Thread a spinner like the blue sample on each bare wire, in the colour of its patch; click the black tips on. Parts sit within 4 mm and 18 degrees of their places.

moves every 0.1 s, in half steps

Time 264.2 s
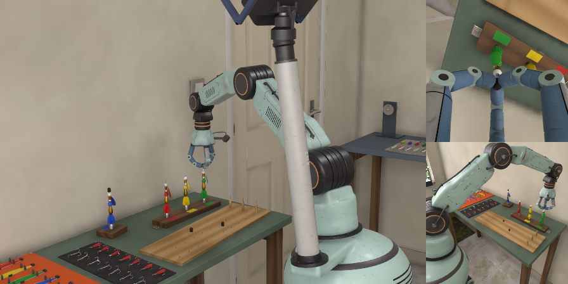C513 R487635732500600500433500426006t500489632i510505632m490506632e529547659

R500510500
R500506500
hold
R500500500
hold
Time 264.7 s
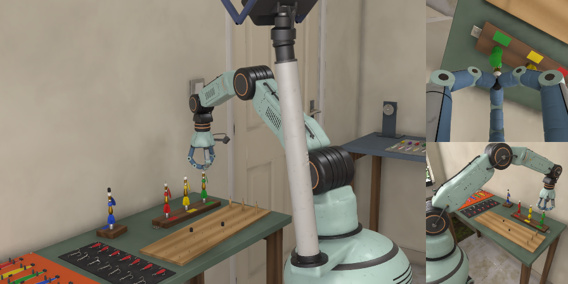C513 R487636732500600500433500426006t500489632i509505632m490505632e529548660

Rt500505497i493496495m507496495
R500502500t500509494i488493491m513493490
R500506500t500513491i483491486m517490485
R500512500
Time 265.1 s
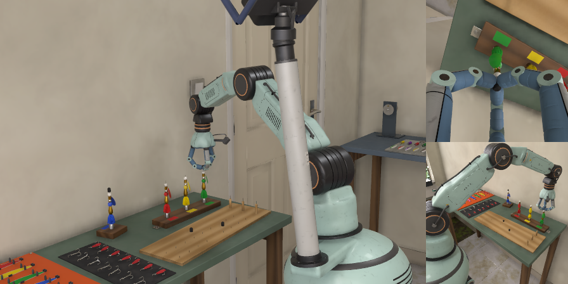C513 R487637732500600500433500426004t500491631i508504631m490505631e529548660

R500516500
R500518500
R500522500i485493489
R500522500t500511493m516490488
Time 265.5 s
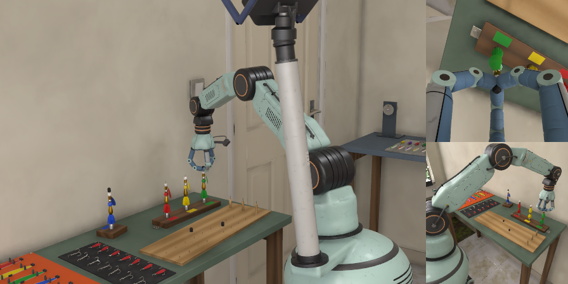C513 R487638732500600501433500426003t500491630i508503629m490506629e528548660

R500518500
R500510500t500511493i484493489
R500502500
R500498500
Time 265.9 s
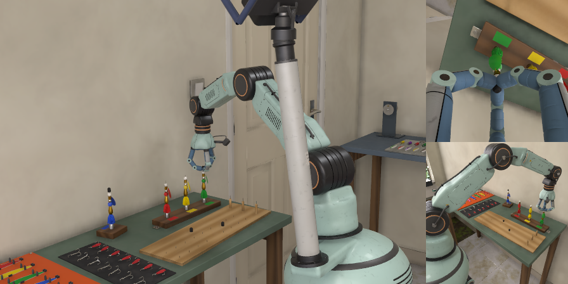C513 R487638732500600500433500426003t500491630i509503630m490506630e528548660

R500494500i484493487m517490486
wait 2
R500498500t500509494i487494490m513492490
Rt500503498i495498497m505497497
R500500500t500499500i501500500m499500500
Rt500497500i502501500m498501500
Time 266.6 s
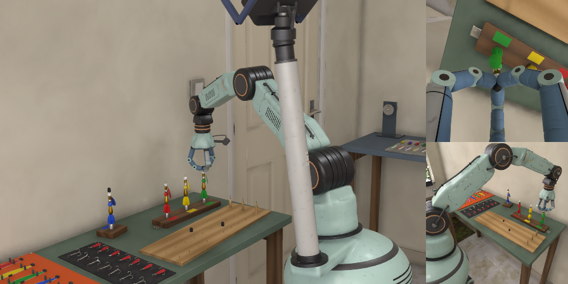C513 R487637732500600500433500426006t500490631i510504631m490507632e528548660

Rt500495500i503502500m496502500
Rt500493500i506504500m494503500
Rt500494501i505505501m495502501
R500492500m498501501
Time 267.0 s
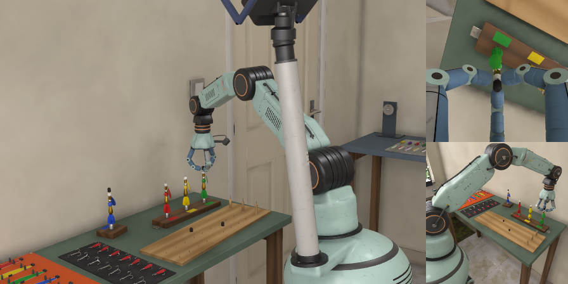C513 R487637732500600500433500426019t500483632i515507631m484509632e528548660

R500480500t500499501i501502501
R502468494500504500500
R506460482500510500500
R513472454500526500500
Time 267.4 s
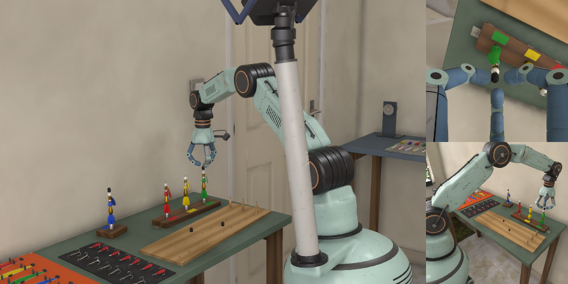C513 R487632731500600500431500427021t500481633i516509632m484510632e530545657

R522498423500546500500
R525528405500556500500
R527550399498560498500
R529566401498560498500
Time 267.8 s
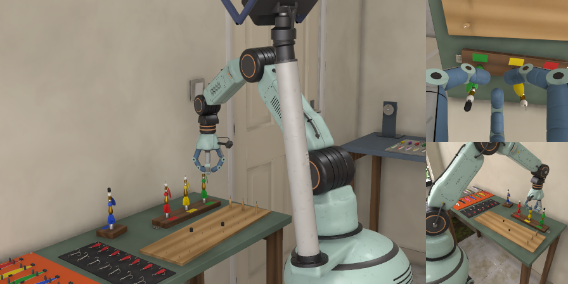C513 R492636711500600500408500460021t500482633i516509632m484510632e533532646

R527572405500556500500
R527576405500554500500
R528576407498554498500
R526576409498554498500
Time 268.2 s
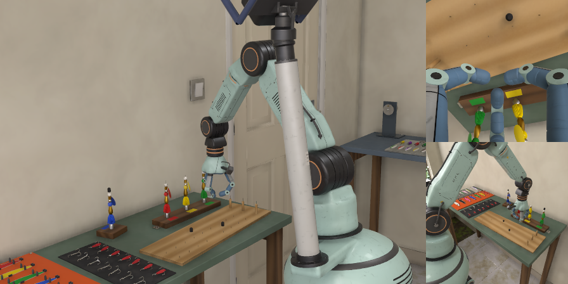C513 R498652691500600501400500500021t500482633i516509632m484510632e534528640

R524572413498552500500
R520554433500540500500
R513530462500524500500
R506514482498512500500
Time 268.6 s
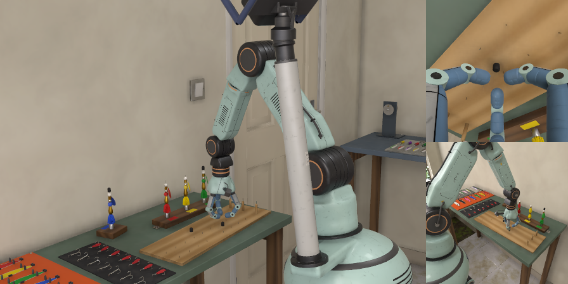C513 R502664677500600501405500530021t500482633i516509632m484510632e531528639

hold
hold
R500508502
R500518500
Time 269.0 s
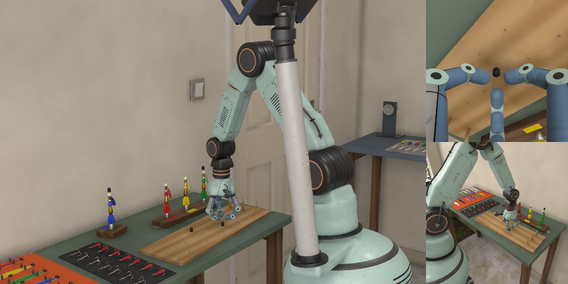C513 R502665676500600500405500531021t500482633i516509632m484510632e531529639

R500524500
R500524500
R500518500
R500512500t500505500i496498500m504497500
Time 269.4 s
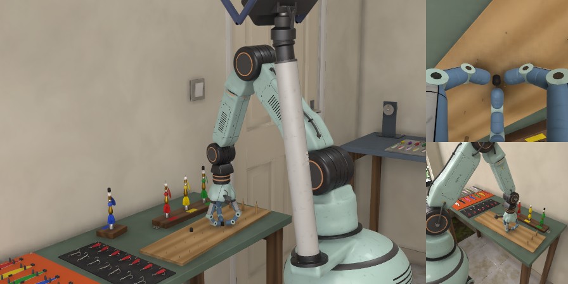C513 R502670676500600500405500531021t500482633i516509632m484510632e529531642

R500508500
Rt500505500i496498500m504497500
Rt500504500i496497500m504498500
R500500500t500504500i496497500m504498500
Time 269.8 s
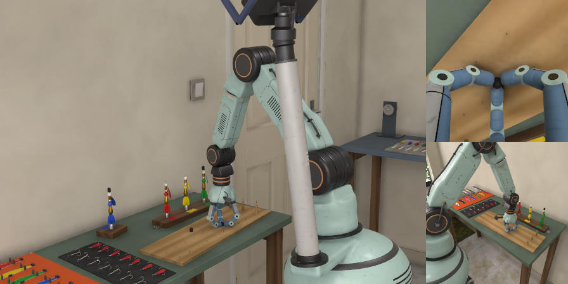C513 R502671676500600500405500531010t500488633i512507633m489506633e528532642

Rt500505500i496497500m504498500
Rt500501498i498499498m502499498
R500500500t500502497i495498496m505497496
R500494500t500504496i494497494m506496494
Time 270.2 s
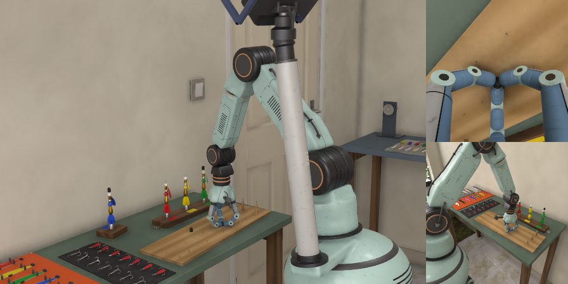C513 R502671676500600500405500531007t500489632i510506633m490506633e528532642

R496480504t500504497
R486452516i495497496m505497496
R473428531i495497497m505497497
R457414549
